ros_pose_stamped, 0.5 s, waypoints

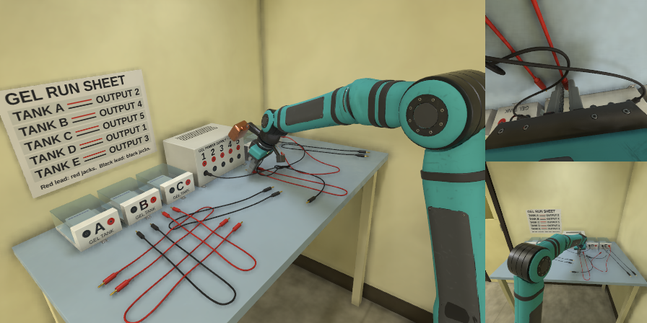R 746 -407 24, 49 -6 -87, 13 99 0, 11. Camera 259 506 505, 46 -80 -40, -88 -47 -7
pose: {position: {x: 0.7460, y: -0.4074, z: 0.0245}, orientation: {x: 0.062, y: 0.964, z: -0.017, w: 0.257}}
gripper: {position: 0.0105}

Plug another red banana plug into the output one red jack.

pose: {position: {x: 0.7706, y: -0.4079, z: 0.0727}, orientation: {x: 0.062, y: 0.964, z: -0.017, w: 0.258}}
gripper: {position: 0.0000}
